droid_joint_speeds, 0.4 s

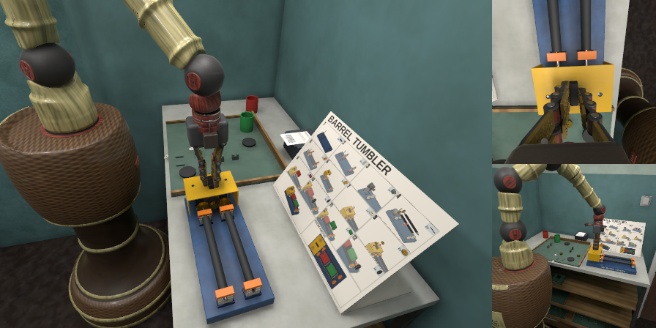R joints 37 3 48 83 -1 46 47, 466 -326 133, 0 -1 -100, -99 -13 1, 13. Torso joints 265. Base. Camera 448 -859 604, 17 77 -62, 98 -18 4

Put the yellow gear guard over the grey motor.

[0.00, 0.05, 0.04, -0.01, 0.00, -0.08, 0.00, 1.00, 0.000, 0.000, 0.000, 0.000]
